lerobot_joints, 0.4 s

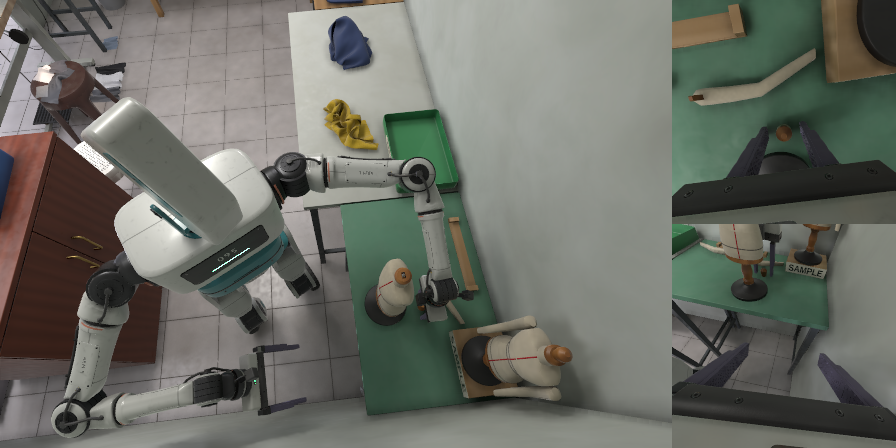R joints 50 51 -67 124 -117 50 2, 428 -36 910, 30 64 -71, 91 -42 0, 128. L joints 95 56 -122 83 -83 63 85, 493 397 820, 0 0 -100, 87 -49 0, 58. Torso joints 380. Base. Camera 498 75 1950, -33 21 -92, 58 81 -2
{"right_j1.pos": 49.9, "right_j2.pos": 50.8, "right_j3.pos": -67.3, "right_j4.pos": 123.8, "right_j5.pos": -117.4, "right_j6.pos": 50.1, "right_j7.pos": 2.2, "right_grip.pos": 100, "left_j1.pos": 95.2, "left_j2.pos": 55.9, "left_j3.pos": -121.7, "left_j4.pos": 82.5, "left_j5.pos": -83.1, "left_j6.pos": 63.3, "left_j7.pos": 84.8, "left_grip.pos": 45, "t1.pos": 379.9, "forward.pos": 0.0, "left.pos": 0.0, "turn_left.pos": 0.0}

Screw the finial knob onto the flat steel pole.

{"right_j1.pos": 49.9, "right_j2.pos": 50.8, "right_j3.pos": -67.3, "right_j4.pos": 123.8, "right_j5.pos": -117.4, "right_j6.pos": 50.1, "right_j7.pos": 2.2, "right_grip.pos": 100, "left_j1.pos": 95.3, "left_j2.pos": 56.0, "left_j3.pos": -121.6, "left_j4.pos": 82.6, "left_j5.pos": -83.2, "left_j6.pos": 63.3, "left_j7.pos": 84.8, "left_grip.pos": 14, "t1.pos": 379.9, "forward.pos": 0.0, "left.pos": 0.0, "turn_left.pos": 0.0}
